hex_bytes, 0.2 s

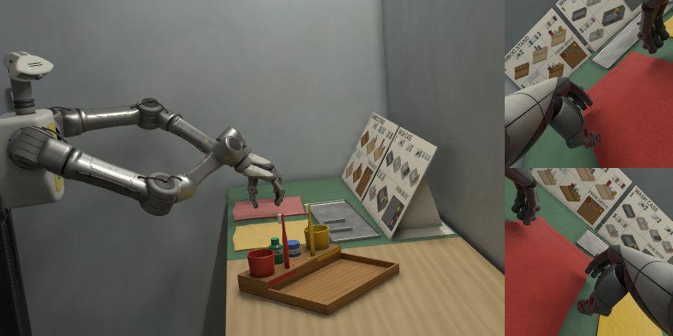R -8 580 2217, 2 100 -1, 100 -2 10, 56, tips 13 15 134, 25 87 135, 6 87 135, -11 88 131. L -7 585 2423, 4 100 3, -100 4 8, 56, tips 13 -15 134, 25 -87 135, 6 -87 135, -11 -88 132. Base. Camera 1416, -2 20 98, 100 10 0

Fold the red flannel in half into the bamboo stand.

8D78418A184C81591274980080080080080080080080080080080080078E7D989879E86B77674A800800800800800800800800800800800800800800800
